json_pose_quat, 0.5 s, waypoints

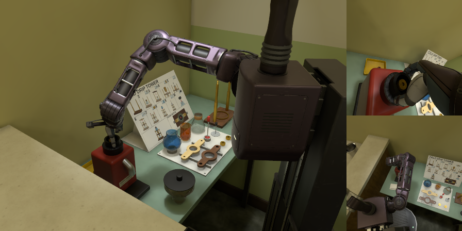R 530 -212 246, 0 0 -100, 32 -95 0, 50, tips 9 8 104, 20 71 105, 5 71 105, -8 35 47, -19 36 43. Base. Camera 245 653 860, 6 -86 -50, -100 -6 0
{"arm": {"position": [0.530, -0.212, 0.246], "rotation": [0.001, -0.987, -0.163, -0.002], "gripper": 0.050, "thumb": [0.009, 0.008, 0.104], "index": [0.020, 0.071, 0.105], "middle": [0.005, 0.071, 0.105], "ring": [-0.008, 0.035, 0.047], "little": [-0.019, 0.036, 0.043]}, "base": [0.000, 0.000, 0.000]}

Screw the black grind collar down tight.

{"arm": {"position": [0.530, -0.211, 0.247], "rotation": [0.000, -1.000, 0.027, 0.003], "gripper": 0.035, "thumb": [0.020, 0.034, 0.100], "index": [0.019, 0.057, 0.103], "middle": [0.005, 0.056, 0.102], "ring": [-0.008, 0.036, 0.047], "little": [-0.018, 0.036, 0.043]}}
